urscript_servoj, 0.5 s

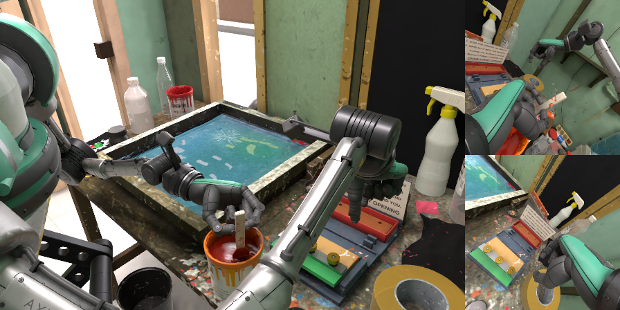R joints 59 38 -38 91 62 -75 -6, 599 -165 196, -1 1 -100, 78 62 0, 18, tips 15 23 124, 15 70 126, 6 43 74, -10 40 66, -22 39 59. L joints 13 22 -45 122 21 -31 75, 399 -131 177, -2 -95 -31, -100 4 -4, 4, tips 17 -33 107, 18 -60 108, 7 -45 62, -10 -43 56, -22 -42 51. Torso joints 223. Base. Camera 277 -567 597, 22 83 -51, 95 -30 -7
servoj([1.0226, 0.6674, -0.6608, 1.5956, 1.0799, -1.3112, -0.0961]) # right
rq_move(206) # right
set_thumb([0.015, 0.023, 0.124]) # right
set_index([0.015, 0.070, 0.126]) # right
set_middle([0.006, 0.043, 0.074]) # right
set_ring([-0.010, 0.040, 0.066]) # right
set_little([-0.022, 0.039, 0.059]) # right
servoj([0.2267, 0.3786, -0.7811, 2.1218, 0.3741, -0.5374, 1.3108]) # left
rq_move(244) # left
set_thumb([0.017, -0.033, 0.107]) # left
set_index([0.018, -0.060, 0.108]) # left
set_middle([0.007, -0.045, 0.062]) # left
set_ring([-0.010, -0.043, 0.056]) # left
set_little([-0.022, -0.042, 0.051]) # left
set_torso([0.223])
set_base([0.000, 0.000, 0.0000])

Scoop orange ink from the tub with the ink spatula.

set_little([-0.021, 0.039, 0.059]) # right
servoj([0.2539, 0.4879, -0.7464, 2.1397, 0.4876, -0.4955, 1.3013]) # left
rq_move(255) # left
set_thumb([0.018, -0.046, 0.100]) # left
set_index([0.020, -0.048, 0.101]) # left
set_middle([0.007, -0.044, 0.063]) # left
set_base([0.000, 0.000, -0.0001])
